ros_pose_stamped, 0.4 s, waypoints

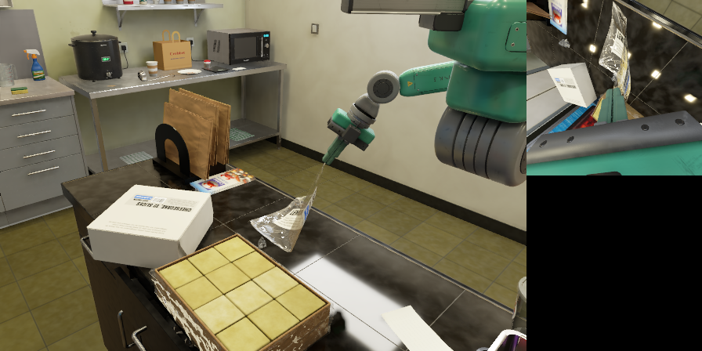R 172 -390 247, 50 -7 -86, -85 11 -51, 1. Base. Camera 323 549 641, 2 -90 -43, -100 -3 1
pose: {position: {x: 0.1720, y: -0.3900, z: 0.2474}, orientation: {x: -0.636, y: 0.725, z: -0.197, w: 0.174}}
gripper: {position: 0.0006}
base: {forward: 0.0000, left: 0.0000, turn_left: 0.000}

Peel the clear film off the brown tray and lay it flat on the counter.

pose: {position: {x: 0.1038, y: -0.3763, z: 0.1762}, orientation: {x: -0.631, y: 0.720, z: -0.217, w: 0.191}}
gripper: {position: 0.0002}
base: {forward: -0.0001, left: -0.0001, turn_left: 0.000}
